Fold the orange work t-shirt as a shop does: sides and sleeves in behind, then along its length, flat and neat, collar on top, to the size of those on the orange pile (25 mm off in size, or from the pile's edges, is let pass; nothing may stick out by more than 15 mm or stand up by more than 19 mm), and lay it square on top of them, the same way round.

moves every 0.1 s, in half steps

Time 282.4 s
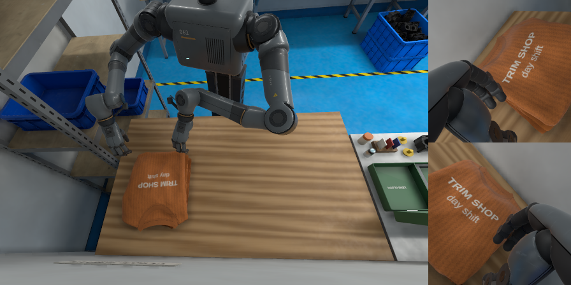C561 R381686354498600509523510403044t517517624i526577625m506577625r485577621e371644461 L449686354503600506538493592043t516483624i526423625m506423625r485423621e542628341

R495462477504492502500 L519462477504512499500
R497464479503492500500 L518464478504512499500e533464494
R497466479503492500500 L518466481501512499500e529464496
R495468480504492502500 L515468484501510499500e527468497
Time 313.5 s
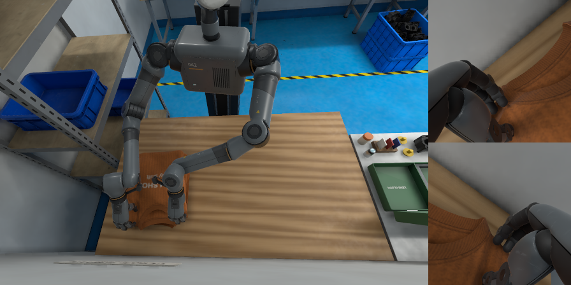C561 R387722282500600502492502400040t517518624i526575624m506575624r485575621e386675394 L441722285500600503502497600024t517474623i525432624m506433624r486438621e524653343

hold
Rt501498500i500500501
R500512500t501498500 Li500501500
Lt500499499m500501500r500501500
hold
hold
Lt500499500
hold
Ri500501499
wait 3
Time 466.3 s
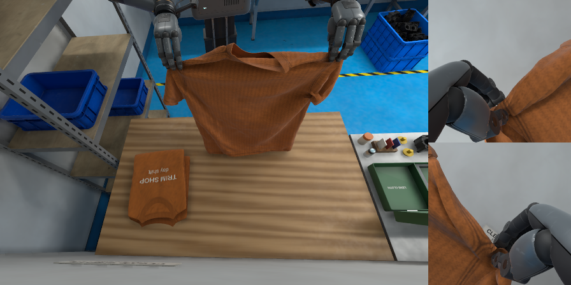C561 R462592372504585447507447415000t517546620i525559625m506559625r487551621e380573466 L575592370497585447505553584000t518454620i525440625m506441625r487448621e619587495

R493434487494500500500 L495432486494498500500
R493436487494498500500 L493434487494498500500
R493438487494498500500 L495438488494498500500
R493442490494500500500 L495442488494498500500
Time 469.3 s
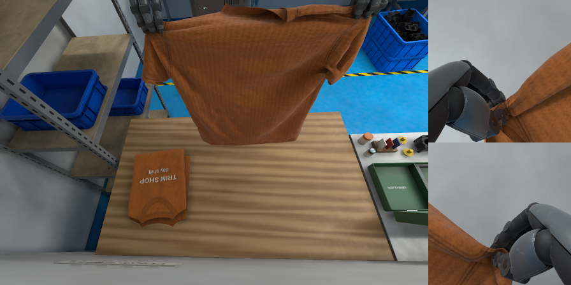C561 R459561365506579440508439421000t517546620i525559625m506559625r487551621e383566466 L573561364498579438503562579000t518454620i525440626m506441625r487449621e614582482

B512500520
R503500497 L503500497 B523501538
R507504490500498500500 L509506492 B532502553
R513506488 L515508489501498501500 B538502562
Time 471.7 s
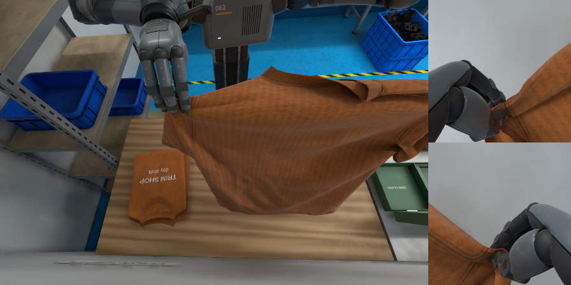C561 R478561307507579439510439422000t517546620i525559625m506559625r487551621e400566405 L592560308499579438500562579000t518454620i525440626m506441625r487449621e630582425

hold
hold
hold
hold
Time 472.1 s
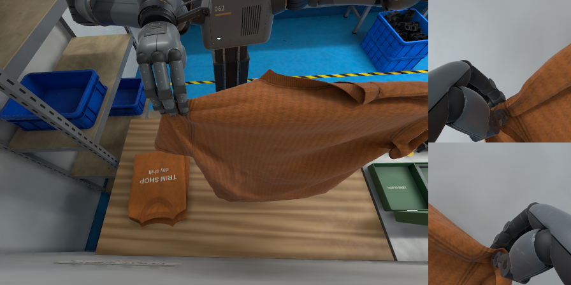C561 R477561306507579440510439421000t517546620i525559625m506559625r487551621e400566405 L591561307499579438500562579000t518454620i525440626m506441625r487449621e631582425

hold
hold
hold
hold
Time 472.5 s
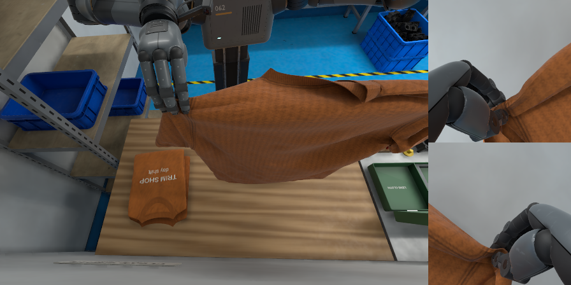C561 R478561306507579439510439421000t517546620i525559625m506559625r487551621e400566405 L591561307499579438500562579000t518454620i525440626m506441625r487449621e630582425

hold
hold
hold
hold
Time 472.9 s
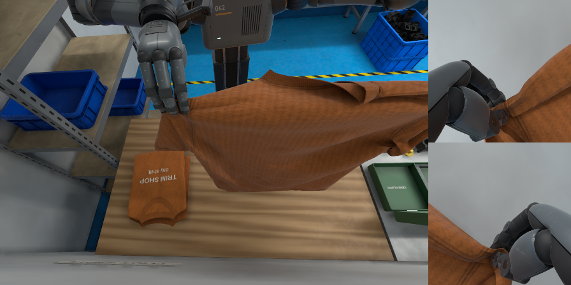C561 R478561306507579439510439421000t517546620i525559625m506559625r487551621e400566405 L591561307499579438500562579000t518454620i525440626m506441625r487449621e630582425

R502500487497502500500 L499500487499502499500
R503500473 L500500473496502498500
R503502465496504498500 L502502463496504498500
R504502463494504500500 L503502459497504500500
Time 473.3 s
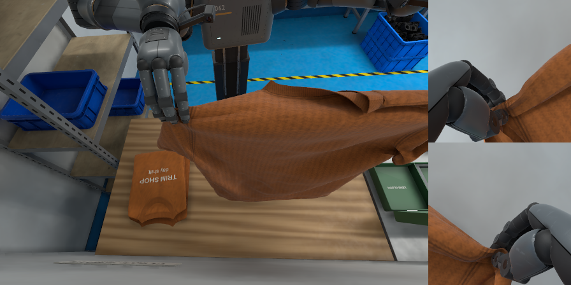C561 R478561300506578437508437423000t517546620i525559625m506559625r487551621e402567401 L591561301498578437503563577000t518454620i525440626m506441625r487449621e629584421

R504502463494504500500 L503500459496504501500
R503500462494504500500 L503500462493504501500
R502500460493504498500 L502500460492504500500
R502500458492502500500 L500500456
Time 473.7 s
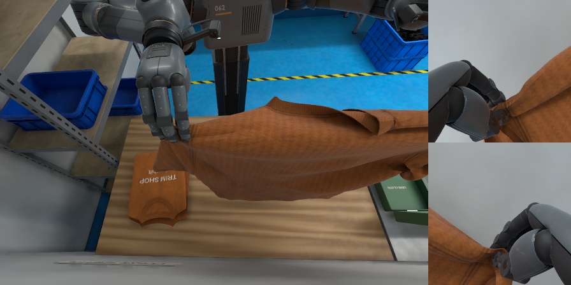C561 R479561293505575434506434425000t517546620i525559625m506559625r487551621e406569396 L592561293496575434504566575000t518454620i525440626m506441625r487449621e625586415

R502500455493502501500 L501500453494502500500
R502502452494504500500e522506477 L501502450493502501500
R502502452493502498500e524502478 L501504450493502501500
R502500452492500500500 L501502450493502501500
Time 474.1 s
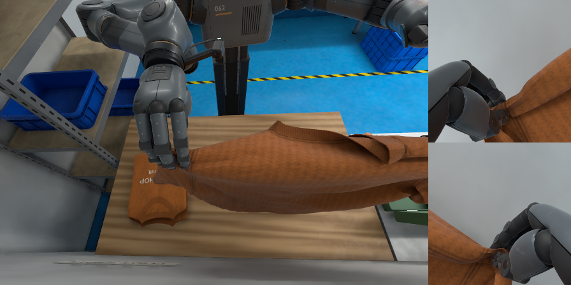C561 R480562282504572431504431428000t517546620i525559625m506559625r487551621e411570391 L592562282495572431505569572000t518454620i525440626m506441625r487449621e620587408

R501506448492500500500 L501504448492500500500
R500516443492500500500 L500512443492500500500
R497528443492500500500 L497522440492500500500
R498538450 L498534445493500501500
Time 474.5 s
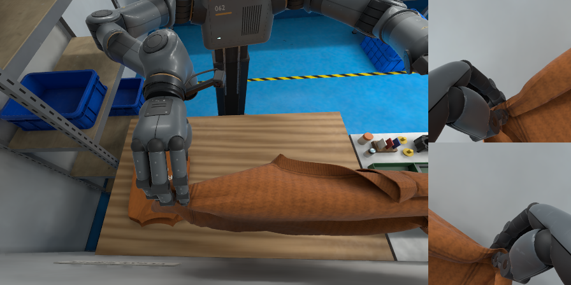C561 R480566268504568427504427432000t517546620i525559625m506559625r487551621e417575385 L592565267494568427506573568000t518454620i525440626m506441625r487449621e612588400

R500546476497500500500 L500542467
R500548506 L502546496
R500552533500500500500e475518514 L502552526500500500500e524536524
R500554544 L501556543503500500500e535540533
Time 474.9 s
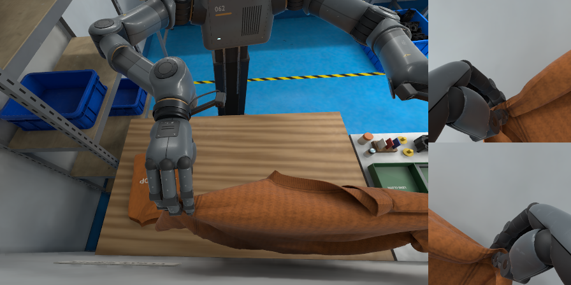C561 R480578269504568427504426432000t517546620i525559625m506559625r487551621e416580385 L592577267494568427506573568000t518454620i525440626m506441625r487449621e611595400

R501554548503500500500 L504556548e538540538
R500552544506500500500 L504554545503500500500
R500550544506500500500 L501552545506500500500
R499550550506500500500 L499550550506500500500
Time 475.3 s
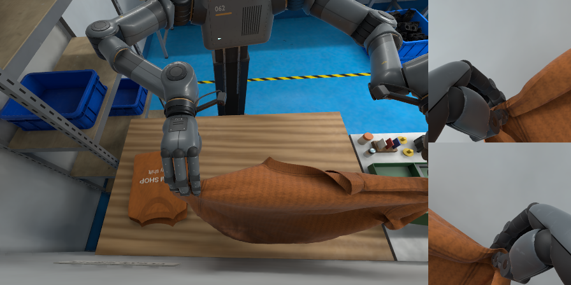C561 R480590279504570429504428430000t517546620i525559625m506559625r487551621e409584390 L592589277494570429506571570000t518454620i525440626m506441625r487449621e619603408

R499546552506500500500 L500548554504500499500
R499544555506500500500 L503546557506500500500
R499544555506500500500e479504522 L503544557506500500500
R500544554e478498523 L502546555506500500500
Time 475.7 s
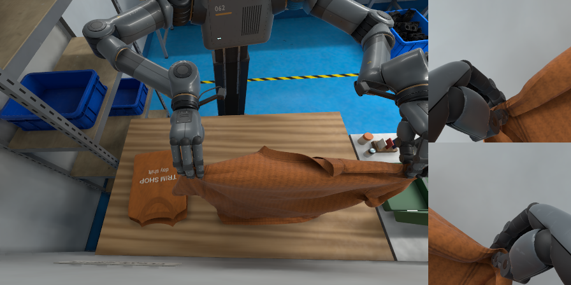C561 R480599290504572431504431428000t517546620i525559625m506559625r487551621e404586395 L592598288494572431506569572000t518454620i525440626m506441625r487449621e625609419

R501544551506500500500e479500522 L502546552506500500500
R499544550 L502546550506500500500
R501546548506500500500 L502544550504500499500
R499546547506500500500 L502544550504500499500
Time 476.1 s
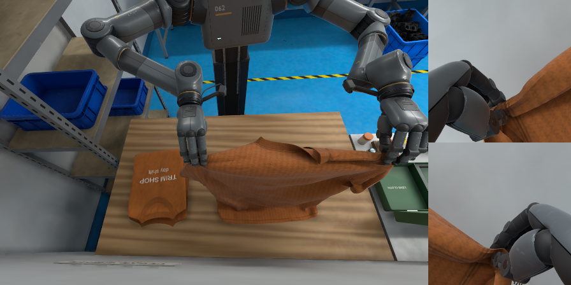C561 R480609301504574433504433426000t517546620i525559625m506559625r487551621e400587399 L592608299495574433506567574000t518454620i525440626m506441625r487449621e629613429

R499544547506500500500 L502546550506500500500
R499544547 L502544547506500500500
R500542544504502502500 L501542545504500499500e511504542
R500542544506500500500 L500542544504500499500
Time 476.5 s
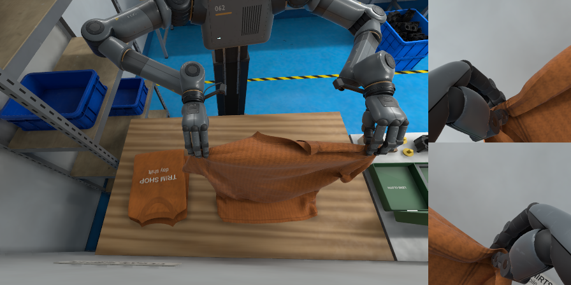C561 R480620312504577436504436423000t517546620i525559625m506559625r487551621e397590402 L592620311495577436507564577000t518454620i525440626m506441625r487449621e632616439

R501540543506500500500 L501542543506500500500
R500540541 L502540541
R500538541503500500500 L502538541503500500500
R500536538504500502500e494502505 L501538540504500499500
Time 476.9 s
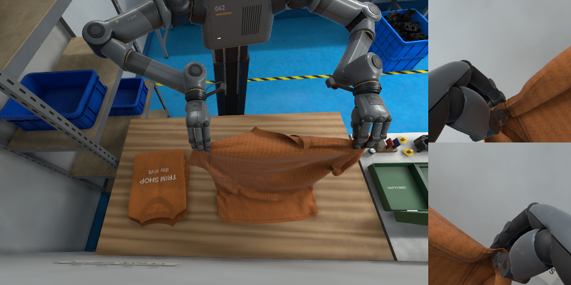C561 R480629321504579438505438422000t517546620i525559625m506559625r487551621e395592405 L593629320495579439506562578000t518454620i525440626m506441625r487449621e633618449

R500534535506500500500 L501534537504500499500
R500532535 L501532534503500500500
R499532534503500500500 L501532534503500500500
R500530533503500500500 L501530531503500500500
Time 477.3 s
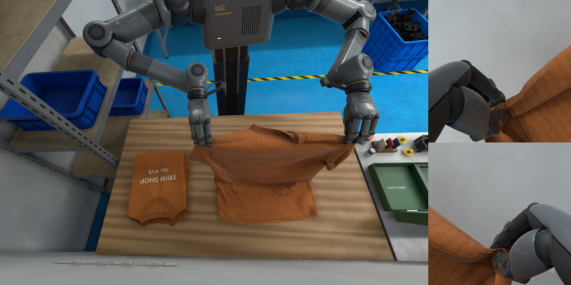C561 R480635328504580440505440420000t517546620i525559625m506559625r487551621e394594407 L593635326495580440507560580000t518454620i525440626m506441625r487449621e633621456

R500528530503500500500 L500528530503500500500
R500526527503500500500 L502526528503500500500
R500524524503500500500 L502524526503500500500
R500522521503500500500 L500520521503500500500
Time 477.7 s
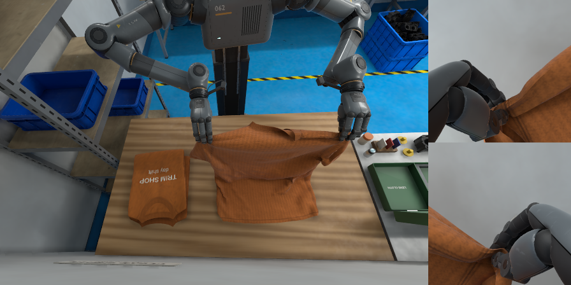C561 R480642334504581442505442419000t517546620i525559625m506559625r487551621e393596408 L593642333495581442507558581000t518454620i525440626m506441625r487449621e632623463

R501512513 L500512511
hold
hold
hold
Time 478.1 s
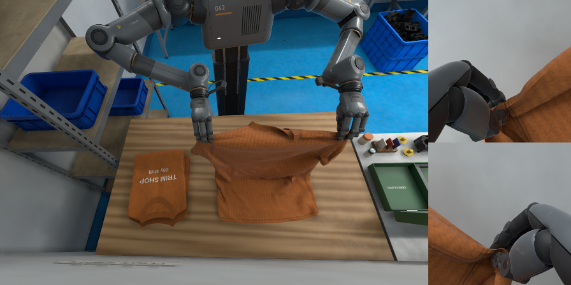C561 R481643336504582442505442419000t517546620i525559625m506559625r487551621e393597409 L593643334495582442507558581000t518454620i525440626m506441625r487449621e632623464

L501500501
hold
hold
hold
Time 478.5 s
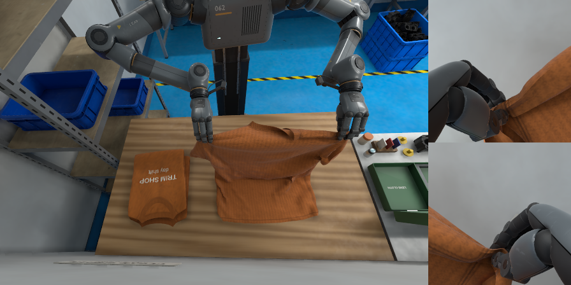C561 R481643336504582442505442419000t517546620i525559625m506559625r487551621e393597409 L593643334495582442507558581000t518454620i525440626m506441625r487449621e632623464

hold
hold
R499500501
hold
